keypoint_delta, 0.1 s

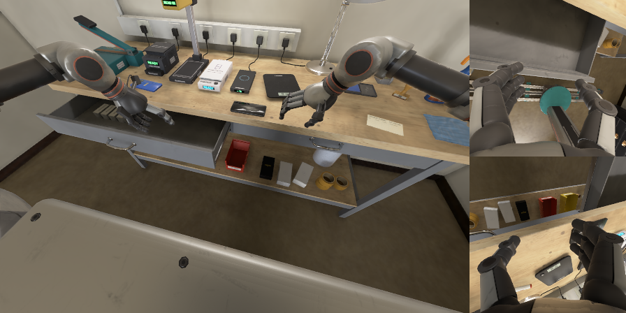R 215 363 442, -31 91 28, -90 -37 21, 86, tips 0 -57 145, 23 47 147, 0 47 147, -23 47 147. L -282 383 434, 27 94 22, 96 -24 -14, 86, tips 0 57 146, 23 -47 147, 0 -47 147, -23 -47 147. Camera 590, 0 80 59, 100 0 0

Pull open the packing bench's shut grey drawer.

R533530474454487526498479517t500509499i500488500m500488500r500488500 L486536456500486521539492514t500491499i500511500m500511500r500511500
